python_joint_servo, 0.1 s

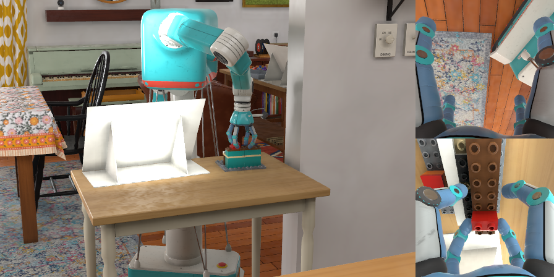R joints 66 63 -105 130 -124 61 22, 272 -264 831, -2 -1 -100, -37 -93 2, 51, tips 0 -35 123, 35 0 123, 0 29 121, -29 0 121. L joints -38 7 1 46 66 -13 96, -131 349 475, 7 -3 -100, 97 -22 8, 126, tips 0 73 123, 73 0 123, 0 -73 123, -73 0 123. Torso joints 514. Base. Camera 471 -2310 1339, -15 96 -23, 99 16 0
right.servo_j([1.151, 1.091, -1.834, 2.263, -2.164, 1.067, 0.384])
right.gripper.move(0.051)
right.move_thumb(0.000, -0.035, 0.123)
right.move_index(0.035, 0.000, 0.123)
right.move_middle(0.000, 0.029, 0.121)
right.move_ring(-0.029, 0.000, 0.121)
left.servo_j([-0.661, 0.119, 0.020, 0.805, 1.145, -0.228, 1.668])
left.gripper.move(0.126)
left.move_thumb(0.000, 0.073, 0.123)
left.move_index(0.073, 0.000, 0.123)
left.move_middle(0.000, -0.073, 0.123)
left.move_ring(-0.073, 0.000, 0.123)
torso.move(0.514)
base.move(0.000, 0.000, 0.000)

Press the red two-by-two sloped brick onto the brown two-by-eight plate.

right.servo_j([1.162, 1.104, -1.828, 2.283, -2.153, 1.076, 0.385])
right.gripper.move(0.049)
right.move_middle(0.000, 0.027, 0.121)
right.move_ring(-0.027, 0.000, 0.121)
left.servo_j([-0.660, 0.119, 0.019, 0.804, 1.148, -0.228, 1.666])
